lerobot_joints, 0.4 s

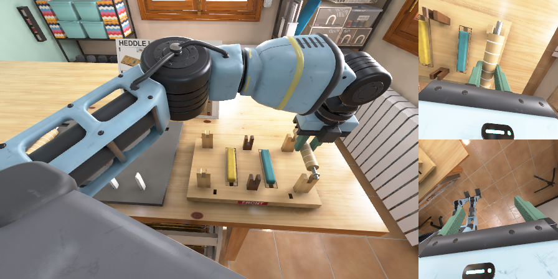R joints 15 114 26 122 -58 95 -141, 326 -378 270, 0 0 -100, 0 -100 0, 110. L joints 118 -7 -100 59 96 -85 86, 547 -73 123, 14 5 -99, 35 -94 0, 27. Torso joints 470. Base. Head 24 45. Camera 145 33 472, 65 29 -71, 40 -91 0
{"right_j1.pos": 15.2, "right_j2.pos": 114.0, "right_j3.pos": 25.7, "right_j4.pos": 121.7, "right_j5.pos": -57.8, "right_j6.pos": 94.9, "right_j7.pos": -140.8, "right_grip.pos": 100, "left_j1.pos": 118.5, "left_j2.pos": -7.3, "left_j3.pos": -100.2, "left_j4.pos": 58.9, "left_j5.pos": 96.4, "left_j6.pos": -85.2, "left_j7.pos": 85.9, "left_grip.pos": 24, "t1.pos": 470.4, "forward.pos": 0.0, "left.pos": 0.0, "turn_left.pos": 0.0, "pan.pos": 23.9, "tilt.pos": 44.9}

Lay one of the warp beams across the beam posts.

{"right_j1.pos": 15.2, "right_j2.pos": 114.0, "right_j3.pos": 25.7, "right_j4.pos": 121.7, "right_j5.pos": -57.8, "right_j6.pos": 94.9, "right_j7.pos": -140.8, "right_grip.pos": 100, "left_j1.pos": 117.8, "left_j2.pos": -7.3, "left_j3.pos": -100.4, "left_j4.pos": 58.6, "left_j5.pos": 95.9, "left_j6.pos": -84.8, "left_j7.pos": 85.8, "left_grip.pos": 0, "t1.pos": 470.4, "forward.pos": -0.1, "left.pos": 0.1, "turn_left.pos": 0.0, "pan.pos": 23.9, "tilt.pos": 44.9}
